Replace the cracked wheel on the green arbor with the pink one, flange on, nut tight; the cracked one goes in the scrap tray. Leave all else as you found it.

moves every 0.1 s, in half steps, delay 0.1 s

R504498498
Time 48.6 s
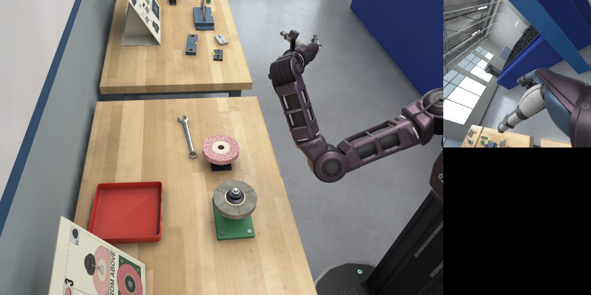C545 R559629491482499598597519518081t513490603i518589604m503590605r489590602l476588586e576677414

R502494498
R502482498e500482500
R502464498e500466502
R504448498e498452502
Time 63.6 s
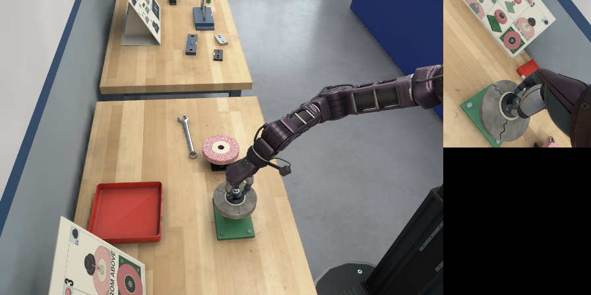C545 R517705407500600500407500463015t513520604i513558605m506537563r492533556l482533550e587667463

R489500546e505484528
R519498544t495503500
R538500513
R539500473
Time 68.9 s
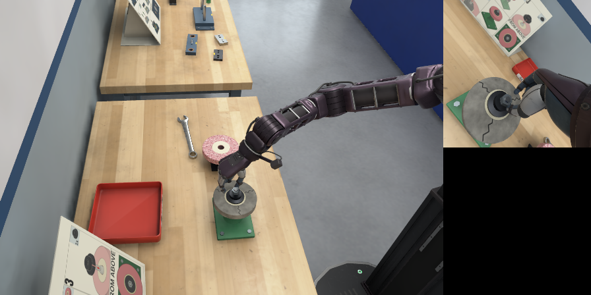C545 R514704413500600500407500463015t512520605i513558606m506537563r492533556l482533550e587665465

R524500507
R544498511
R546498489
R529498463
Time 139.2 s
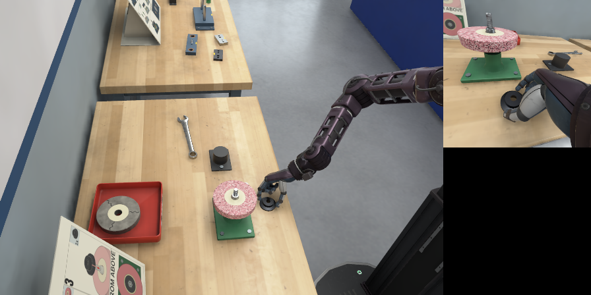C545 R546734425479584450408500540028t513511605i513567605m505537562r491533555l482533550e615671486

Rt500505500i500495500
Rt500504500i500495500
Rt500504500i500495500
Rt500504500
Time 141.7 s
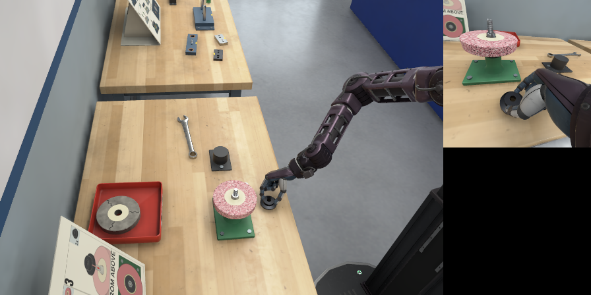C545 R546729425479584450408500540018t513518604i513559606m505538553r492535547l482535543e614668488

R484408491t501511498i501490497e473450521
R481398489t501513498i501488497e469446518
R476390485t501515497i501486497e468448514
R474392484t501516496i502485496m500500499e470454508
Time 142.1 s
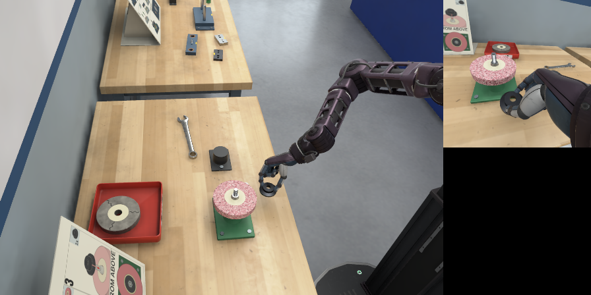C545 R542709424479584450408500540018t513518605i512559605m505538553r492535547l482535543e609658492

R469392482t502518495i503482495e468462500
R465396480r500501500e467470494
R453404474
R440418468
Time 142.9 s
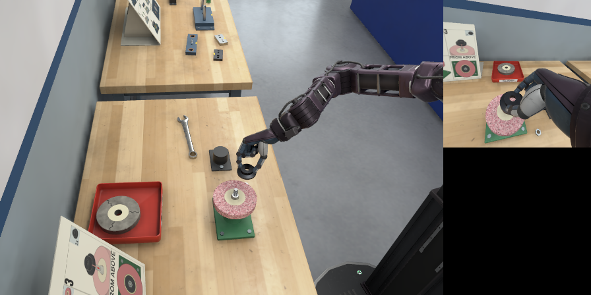C545 R521687413479584450408500539017t513519604i513559605m505538552r492536547l482535543e594659480

R481558489
R491548494
R495532496
hold
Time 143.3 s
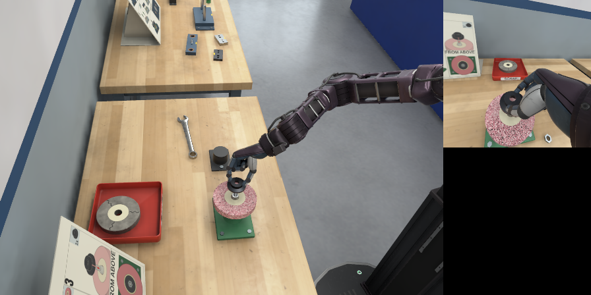C545 R518696412478584450408500539017t513519604i513559605m505538552r492536547l482535543e594664476

R502504499
hold
hold
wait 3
R503506498
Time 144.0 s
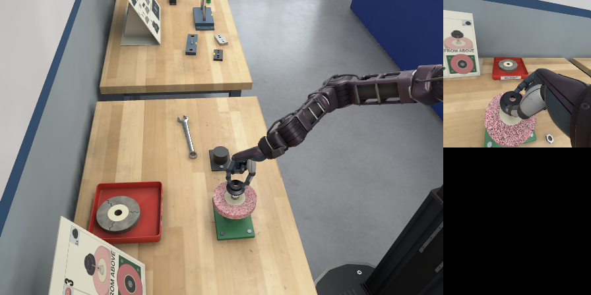C545 R518697412478584450408500540017t513519604i513559605m505538552r492536547l482535543e594664476

R503512498
R503516498
R502514499
R502510499
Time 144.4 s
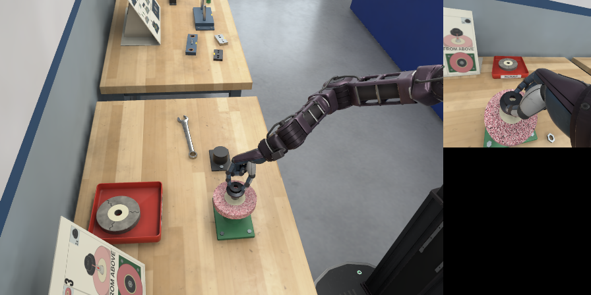C545 R518700412478584450408500540017t513519604i513559605m505538552r492536547l482535543e594665475

hold
hold
hold
R503512498e499498503
R503524498
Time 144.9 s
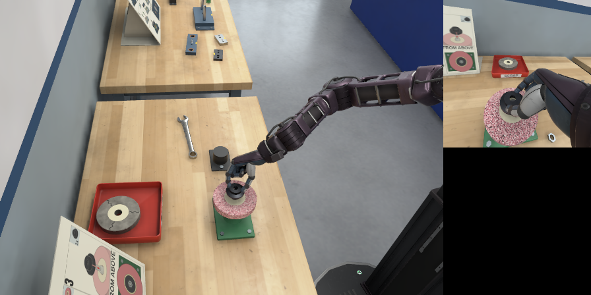C545 R518701412478584450408500540017t513519604i513559605m505538552r492536547l482535543e594665475

R503532501
R502536499t500514497i501486496
R502536499502500496500t498505499i500495499
R501534497t496499500i499501500
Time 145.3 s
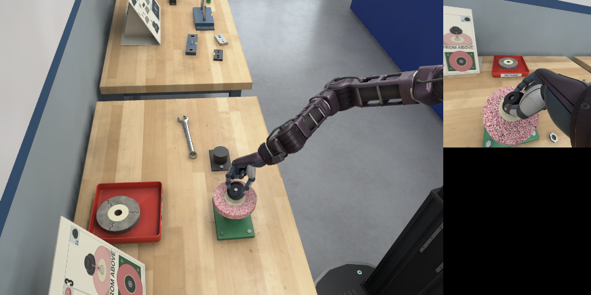C545 R518703412476583449408498539017t518519604i514560605m505538552r492536547l482535543e595666475

Rt495496500i499502500
Rt493494500i498503500
Rt492491500i498507500m500499504r500498502l500500502
Rt490491500i498508500m500500505r500499502l500499503
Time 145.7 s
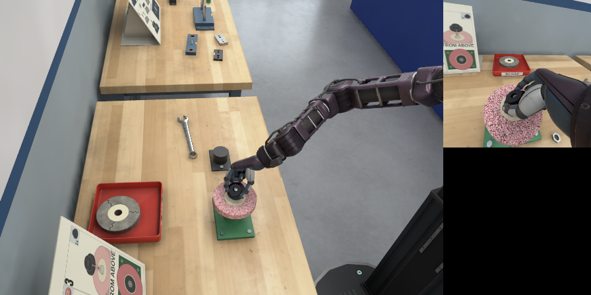C545 R517705411477583449408499539020t520517604i515562605m505537553r492536547l482535543e595667474

Rt488490501i497508500m500500505r500498505l501498505
Rt488491500i497504499m500499506r500500504
Rt498499500i499500500m500500505r500500502l500500502
Rt503503500i501498500m500500503r500500502l500500502
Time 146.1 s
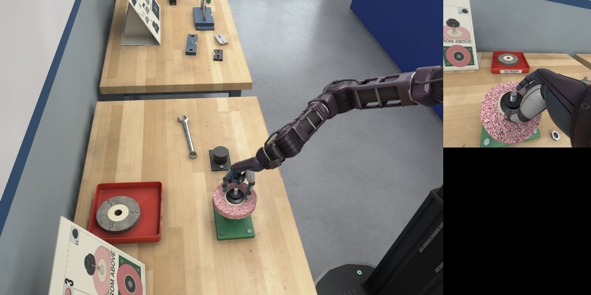C545 R517708412478584450408500540034t508507604i512571605m505536560r492534552l482533548e595667474

Rt504504500i501497500
Rm500500501
Rr500500502
hold
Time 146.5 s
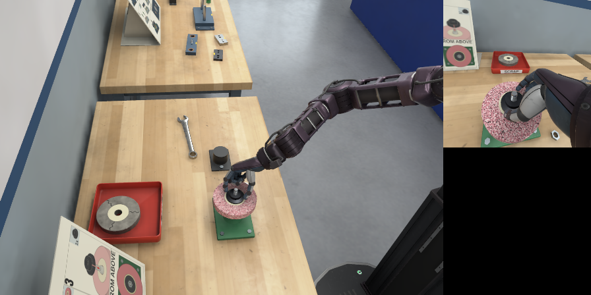C545 R518708412478584450408500540029t512511604i513568605m505537562r492534555l482533550e595667474

hold
R502480499t500503500i500497500
R502462499t501509500i501491500m500500498r500500499l500500499
R502450499t500504500i500496500m500500499r500499500l501500500
R503448501500498500500t501509499i501491499m500500498r500500498l500500499
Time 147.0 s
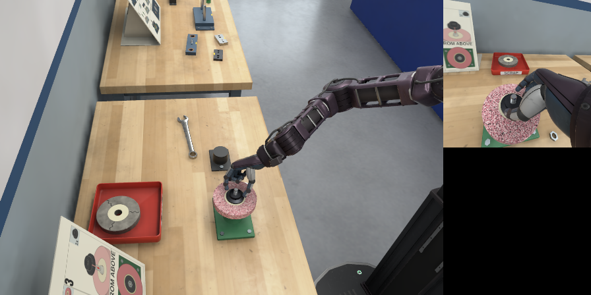C545 R518703412478584450408500540021t513516604i513562605m505537562r492534555l482533549e594665475

R507444510506490498500t500501500i500499500m500500501r500500501l500500501
R510442525514480495500t500507499i500493499m499500500r499500500l500500499
R514454534520472494500t500501500i500499500m500500501r500500501l500500501
R514470539522470493500t500498501i500502501m500500501
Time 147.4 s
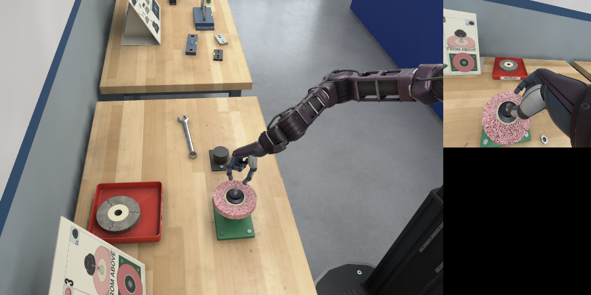C545 R519692415484587454405499531013t513521604i513557604m505537561r492534555l482533549e593657481

R514488539523468494500
R514502539522468497500
R514516539522468497500i499501500
R514530539522470497500
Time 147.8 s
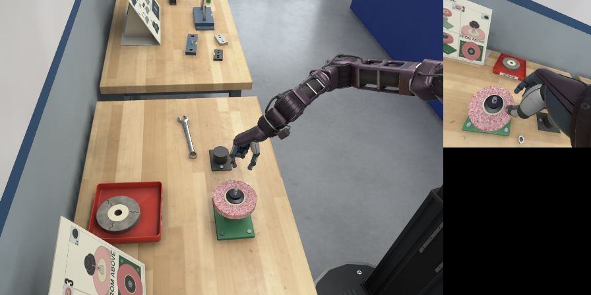C545 R522691424496594466400499510018t513518605i513560606m505537562r492534555l482533550e595650486

R513542537523470499500
R516554538523470502500
R516568538522468504500
R516580538522470504500
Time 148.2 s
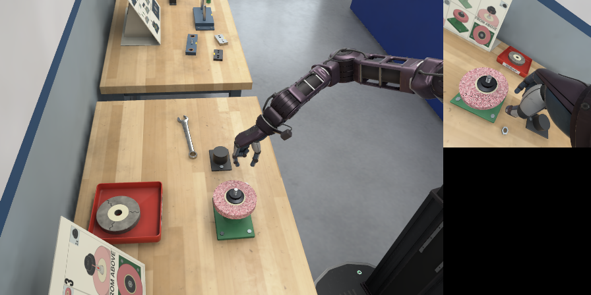C545 R525700432502598481401500488018t513518605i512561605m505537562r492534555l482533550e598649489

R515586533521472503500
R515588529519476504500
R511580524515480504500e503516493
R510570518511486505500
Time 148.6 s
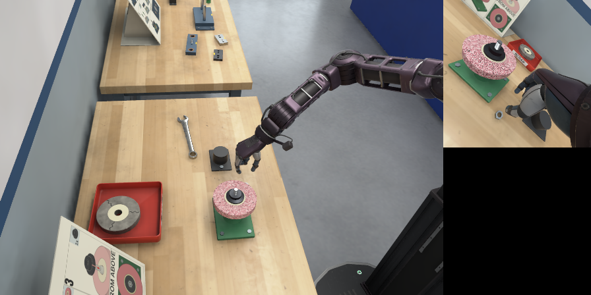C545 R527718440502600495405500470018t513518605i512561605m505537562r492534555l482533550e599653488

R506552513507490503500
R506538508504492502500
R503520505503496501500
hold
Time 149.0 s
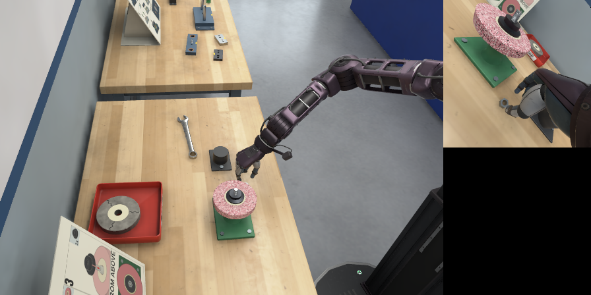C545 R528728443500600499407500463018t513518605i512561605m505537562r492534555l482533550e599655487

hold
hold
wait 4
R502512496501498502500
R503524493501494502500
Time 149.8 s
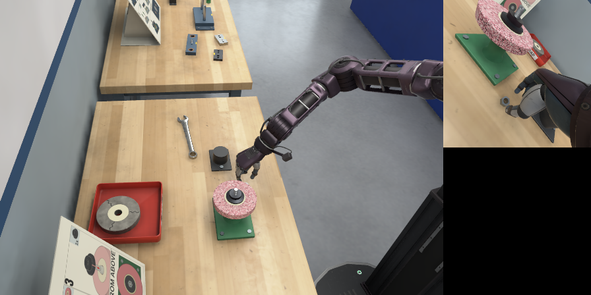C545 R528728443500600500407500463018t513518605i512561605m505537562r492534555l482533550e599656486

R503526493
R501520494500496500500
R502518496
R503516498
